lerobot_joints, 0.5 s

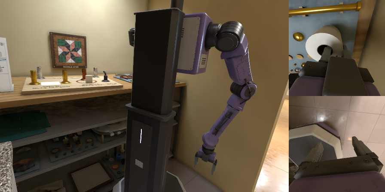R joints 39 22 40 63 -147 -25 118, 199 -242 420, 0 0 -100, 0 -100 0, 94. L joints 103 6 -41 38 67 -87 55, 646 442 940, 0 -1 -100, 87 -50 0, 36. Torso joints 761. Base. Camera -688 -356 1082, 80 54 -27, 58 -81 7
{"right_j1.pos": 38.5, "right_j2.pos": 22.4, "right_j3.pos": 39.5, "right_j4.pos": 62.6, "right_j5.pos": -147.0, "right_j6.pos": -25.3, "right_j7.pos": 117.8, "right_grip.pos": 100, "left_j1.pos": 103.3, "left_j2.pos": 5.6, "left_j3.pos": -41.2, "left_j4.pos": 38.5, "left_j5.pos": 66.6, "left_j6.pos": -87.5, "left_j7.pos": 55.1, "left_grip.pos": 38, "t1.pos": 761.0, "forward.pos": 0.0, "left.pos": 0.0, "turn_left.pos": 0.0}

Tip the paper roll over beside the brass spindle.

{"right_j1.pos": 38.5, "right_j2.pos": 22.5, "right_j3.pos": 39.6, "right_j4.pos": 62.6, "right_j5.pos": -147.1, "right_j6.pos": -25.3, "right_j7.pos": 117.8, "right_grip.pos": 100, "left_j1.pos": 105.9, "left_j2.pos": 4.7, "left_j3.pos": -43.1, "left_j4.pos": 39.6, "left_j5.pos": 68.4, "left_j6.pos": -90.3, "left_j7.pos": 55.8, "left_grip.pos": 36, "t1.pos": 760.9, "forward.pos": 0.0, "left.pos": 0.0, "turn_left.pos": 0.0}
